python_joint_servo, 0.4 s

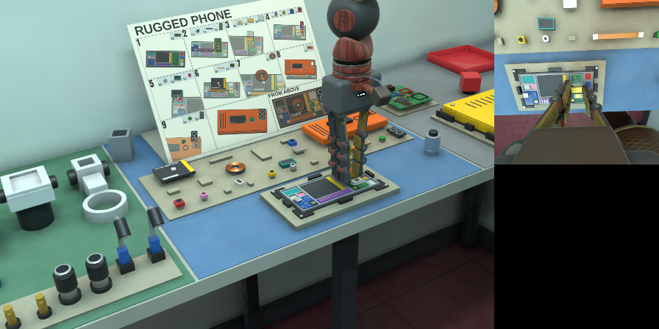R joints -41 28 30 106 1 17 33, 388 313 39, -1 0 -100, 12 -99 0, 24. Torso joints 255. Camera -375 778 545, 83 -29 -48, -36 -93 -6
arm.servo_j([-0.714, 0.489, 0.517, 1.847, 0.023, 0.294, 0.569])
arm.gripper.move(0.024)
torso.move(0.255)

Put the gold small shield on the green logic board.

arm.servo_j([-0.714, 0.493, 0.519, 1.845, 0.023, 0.291, 0.568])
arm.gripper.move(0.022)
